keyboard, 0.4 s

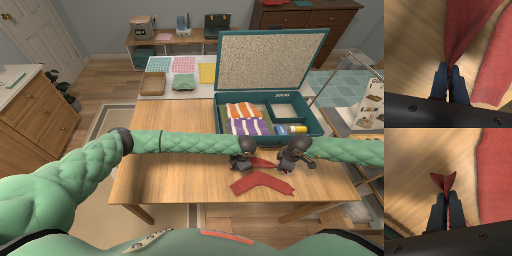R 426 788 357, 0 100 0, -43 0 -90, 6. L 203 789 360, -1 100 0, 41 1 -91, 6. Base. Head 0 52. Camera 1621, -1 79 61, 100 2 0

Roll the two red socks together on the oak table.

R> r17 s15 x1 L> r16 s15 x1
